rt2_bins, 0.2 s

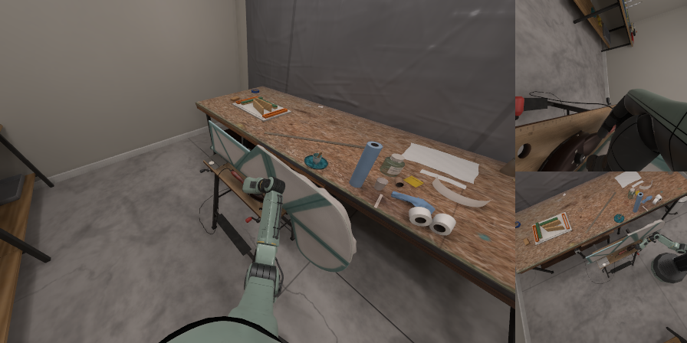R 688 -377 849, 44 -44 -78, 72 69 1, 18, tips 20 30 148, 20 82 150, 8 53 90, -13 48 80. Base. Head -31 40. Camera 103 -44 1559, 65 -39 -65, -52 -86 0

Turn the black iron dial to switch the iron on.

0 129 120 121 125 127 152 216 128 128 128 128 128 128 128 128 128 128 128 128 128 128 128 128 128
